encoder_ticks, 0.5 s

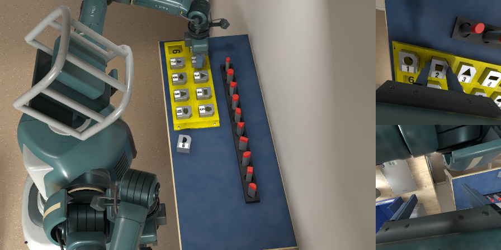R joints 170 76 -110 134 -33 115 -111, 180 -281 304, 0 0 -100, 0 100 0, 110. L joints 101 85 -111 103 -91 80 17, 381 465 16, 0 0 -100, -1 -100 0, 38. Torso joints 372. Base. Camera 218 -812 1429, 6 58 -81, 99 -11 -1
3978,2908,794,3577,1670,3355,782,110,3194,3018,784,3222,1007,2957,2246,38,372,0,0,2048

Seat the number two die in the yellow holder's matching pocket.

3978,2908,794,3577,1670,3355,782,110,3188,3016,782,3220,1006,2950,2246,53,372,0,0,2048
